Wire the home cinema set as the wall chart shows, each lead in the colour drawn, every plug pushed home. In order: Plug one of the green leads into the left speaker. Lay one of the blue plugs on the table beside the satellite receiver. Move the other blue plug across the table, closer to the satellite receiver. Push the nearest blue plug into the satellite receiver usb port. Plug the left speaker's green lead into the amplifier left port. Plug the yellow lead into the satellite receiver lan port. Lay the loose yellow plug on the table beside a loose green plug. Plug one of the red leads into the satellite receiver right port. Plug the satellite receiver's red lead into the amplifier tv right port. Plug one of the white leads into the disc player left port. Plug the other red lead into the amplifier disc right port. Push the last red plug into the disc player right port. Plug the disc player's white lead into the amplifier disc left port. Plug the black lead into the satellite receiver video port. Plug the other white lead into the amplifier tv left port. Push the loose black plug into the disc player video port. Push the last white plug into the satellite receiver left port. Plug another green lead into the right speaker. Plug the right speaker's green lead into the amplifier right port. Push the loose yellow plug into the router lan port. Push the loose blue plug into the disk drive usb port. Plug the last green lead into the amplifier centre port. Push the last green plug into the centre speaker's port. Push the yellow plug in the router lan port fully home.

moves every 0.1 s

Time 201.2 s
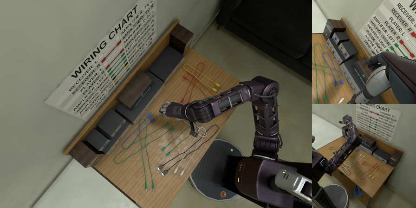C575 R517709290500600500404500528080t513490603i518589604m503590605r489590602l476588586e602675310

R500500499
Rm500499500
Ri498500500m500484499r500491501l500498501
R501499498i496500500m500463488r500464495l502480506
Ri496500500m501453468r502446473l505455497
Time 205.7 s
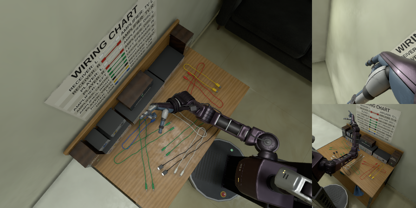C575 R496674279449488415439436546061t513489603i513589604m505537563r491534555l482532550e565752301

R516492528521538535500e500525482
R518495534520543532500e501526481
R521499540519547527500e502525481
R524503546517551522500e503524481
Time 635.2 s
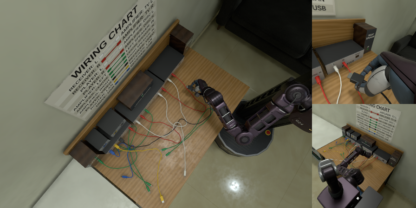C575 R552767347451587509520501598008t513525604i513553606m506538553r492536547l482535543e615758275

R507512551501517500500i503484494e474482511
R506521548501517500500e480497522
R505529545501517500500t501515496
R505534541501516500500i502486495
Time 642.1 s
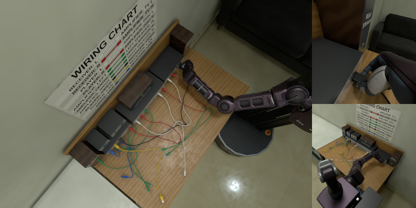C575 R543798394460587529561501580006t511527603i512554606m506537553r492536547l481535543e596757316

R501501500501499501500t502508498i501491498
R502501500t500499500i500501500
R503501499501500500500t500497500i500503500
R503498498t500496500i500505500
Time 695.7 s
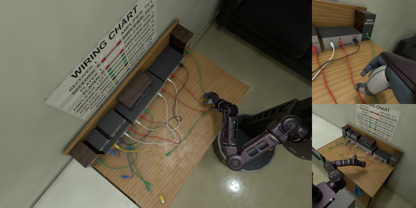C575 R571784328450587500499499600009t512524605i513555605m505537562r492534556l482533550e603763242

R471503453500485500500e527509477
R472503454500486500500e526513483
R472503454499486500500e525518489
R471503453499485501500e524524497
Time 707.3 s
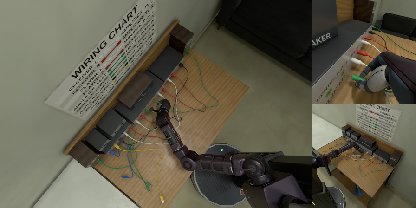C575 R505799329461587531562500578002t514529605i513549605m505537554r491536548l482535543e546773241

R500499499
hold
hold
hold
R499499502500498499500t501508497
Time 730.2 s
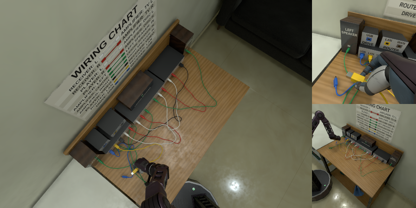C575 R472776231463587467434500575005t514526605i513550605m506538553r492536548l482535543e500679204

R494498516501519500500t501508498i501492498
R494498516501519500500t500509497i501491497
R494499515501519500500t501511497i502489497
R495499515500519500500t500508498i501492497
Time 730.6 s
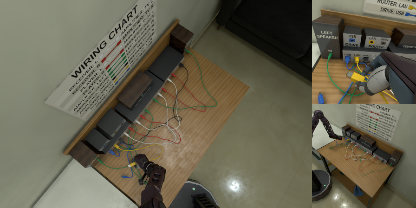C575 R470776239455587479458500591005t514526604i513550605m506538553r492536548l482535543e496679200

R494499515500519500500
R494500515501519500500e488505489
R494500514501519500500t500509497i501491497e488506488
R494499515500519500500i501492498e486507486
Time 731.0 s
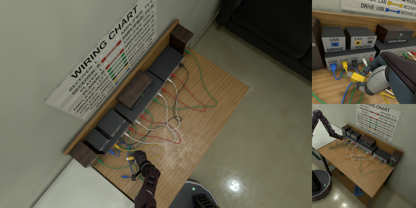C575 R467776246451587493485500599005t514526605i513550605m506538553r492536548l482535543e491681195

R494499515500519500500t501509497e484509485
R494499515501519500500t501508498e484510486
R493499516501519500500t501508498i502490497e485512487
R493499517500519500500t500507498i501491497e484514487
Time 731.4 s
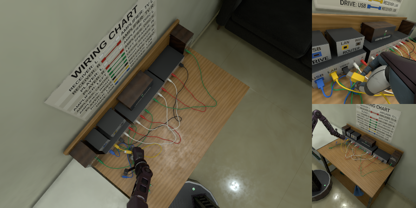C575 R464776254450587507514500599005t514526604i513550606m506538553r492536548l482535543e485685189

R493500517500519500500e484516488
R493499518501519500500t500509498i501491497
R492500518501519500500t500508498i501492497
R490500519501519500500t501509498i502491497
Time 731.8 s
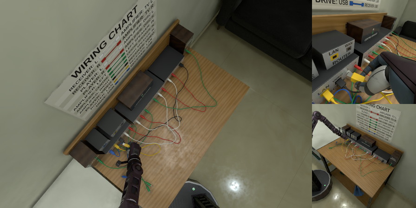C575 R461776262454587520541500591005t514526604i513550605m506538553r492536548l482535543e478692184

R486501520500519500500t501511497i502489496
R483503520500517500500t501513496i502488495
R482504518500511500500t501515496i502486495
R483504514501505500500t501516495i502485494
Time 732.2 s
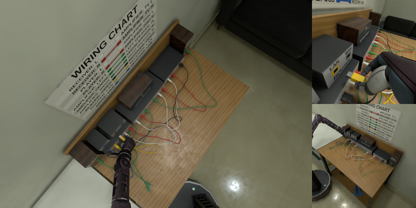C575 R454778271461587530561500579005t514526604i513550605m506538553r492536548l482535543e472704184

R490502508t502518493i503483493
R497500502t501517494
Rt501514495i503485494m500500499r500500499
Rt501509498i502490497
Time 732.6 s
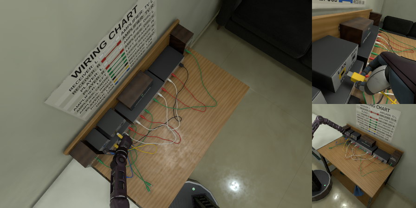C575 R451779274461587532562500578004t514527604i513550605m506538553r492536547l482535543e471708185

Rt500507498i501492497
Rm500500501
Rt501508498
R502498500i501492498
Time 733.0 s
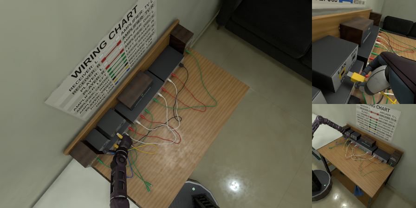C575 R451779274461586532562500578005t514526605i513550605m506538553r492536547l482535543e471708185

hold
hold
hold
R498500501498498498500
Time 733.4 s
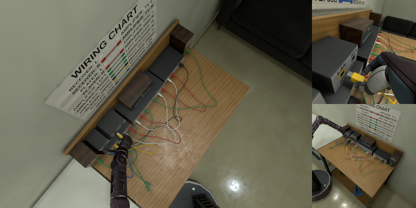C575 R451778274461586531562500578005t514526605i513550605m506538553r492536547l482535543e471707185

R496501502497496496500
R497500502
hold
hold
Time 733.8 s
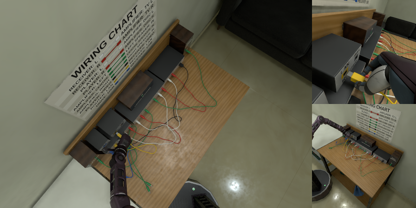C575 R450779275463589528559500580005t514526605i513550605m506538553r492536547l482535543e472707188

hold
R499499500
R498499501
R498499501
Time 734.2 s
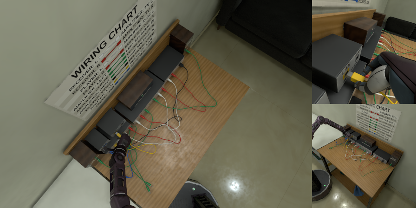C575 R449779275463589528559500580005t514526605i513550605m506538553r492536547l482535543e472707188

R497499501
R497499501
R497499502
hold
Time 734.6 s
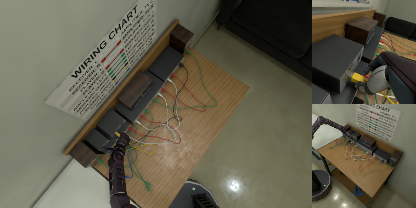C575 R448779276463589528560500580005t513526605i513550605m506538553r492536547l482535543e472708189

Rt501509498i501490497
Rt502511497i502489496
Rt502512496i502487495
Rt503516495i503484494
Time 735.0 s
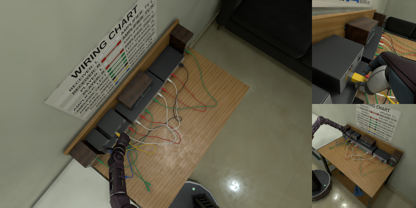C575 R448779276463589528560500580005t513527605i513550605m506538553r492536547l482535543e472709189

R497499500t503518493i503482492m500500499
R495499500t503519493i503481492
hold
hold
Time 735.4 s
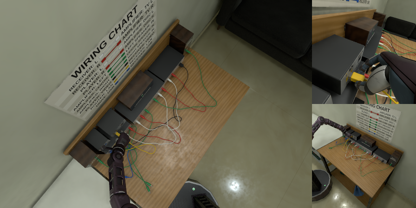C575 R448779276464589528560500580003t515527604i524549606m506538552r492536547l482535543e472709189

Ri494479490
hold
Rt504518493
R499499499500499500500i499480491
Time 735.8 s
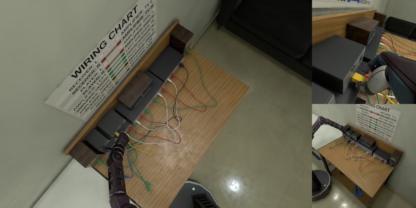C575 R446779276463589528560500580004t513527604i516550606m506538552r492536547l482535543e472709189

hold
hold
R497499500t506518494
R495499500t507523490i501474487
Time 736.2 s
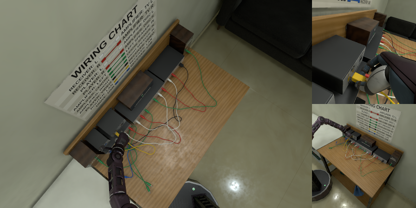C575 R446778276463589527560500580004t514527604i517550606m506538552r492536547l482535543e472709189

Rt507525490i501473486
R497500501t508525489
Ri504475488
R498500500
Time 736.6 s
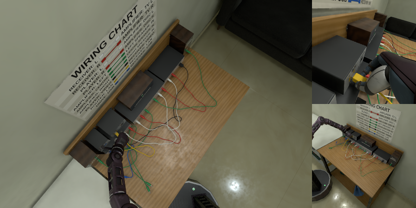C575 R446778276463589527559500581004t513527604i514550605m506538552r492536547l482535543e472709190

hold
hold
hold
R496500502t509529487i505473486
R495500503t509530485i506472484
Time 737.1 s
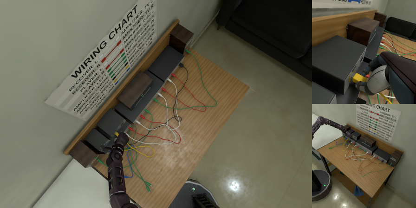C575 R446778277463589527559500580004t513527604i513549605m506538552r492536547l482535543e472710190

Rt510531484
hold
R496500502
hold
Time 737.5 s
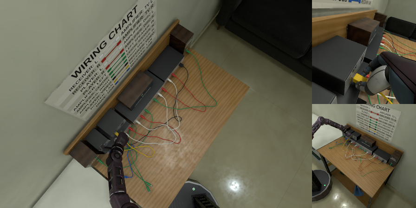C575 R446778277463589527559500580004t512527604i513549605m506538552r492536547l482535543e472710190

hold
R495500503
R493500504i506473485
hold
hold
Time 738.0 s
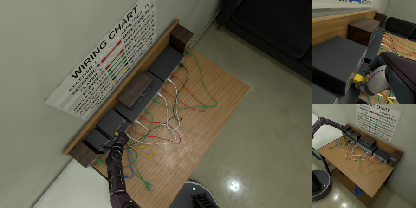C575 R445778277463589527560500580004t512527604i513549605m506538552r492536547l482535543e472710191

Rt511532484
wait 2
R492500503
R491500504
Rt504531485i506472484
R492500504
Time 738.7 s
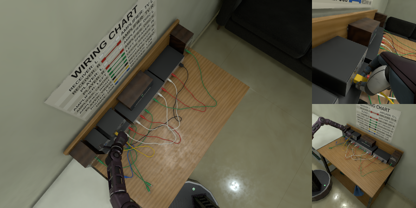C575 R445778278464589527560500580004t511527604i513549605m506538552r492536547l482535543e472711191

hold
hold
hold
R492499500t509531485i507470483
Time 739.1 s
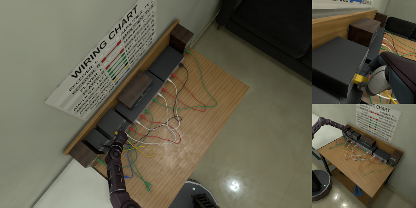C575 R444778279463589527560500580003t508528604i513550605m506538552r492536547l482535543e472711192

R491499500t509532484i507469482
hold
R492500501
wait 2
R497500500501499501500t508525489i505475487
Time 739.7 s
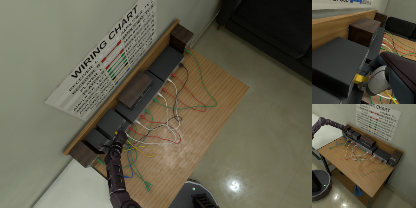C575 R444778279464589527560500580003t508528603i513550605m506538552r492536547l482535543e472712192

R501500498t503509498i502491497
R502500498501500501500t500499500i500501500
R503499498501500502500t499497500i500503500
R504497497501500502500t499495500i499504500
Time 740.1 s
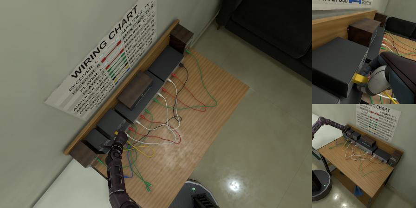C575 R444778278462588528560500580006t508526604i513552605m506538552r492536547l482535543e472710191

R505494496501500501500t501492500i499508500m500499504r500499504l500500501
R508488494501501501500t503494500i499506500m500499505r500499503l500498504
R510483492501501501500i500503500m499500505r500498505l500499503
R513479490t503500501m499500505r500500503
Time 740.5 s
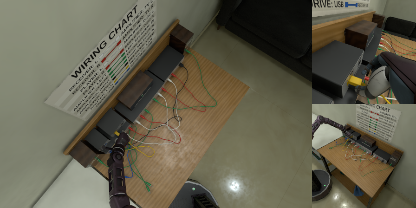C575 R447774276461587530560500580016t510519604i512559605m506537557r492535551l482533546e473705188

R514478490m500500505r499501503l501500501
R509485493m500500504r500500502l500500501
R504494497r500500502l500500501
Rl500500501
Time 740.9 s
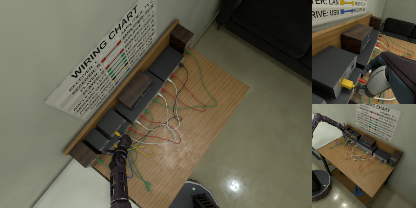C575 R451768273460587530561500580015t512520605i513559605m505537562r492535554l482533547e475699185

Rr500500501l500500501
R501499498t501501500i500498500r500499501l500500501
R503502490l500500501
R505506480500499501500l501499502
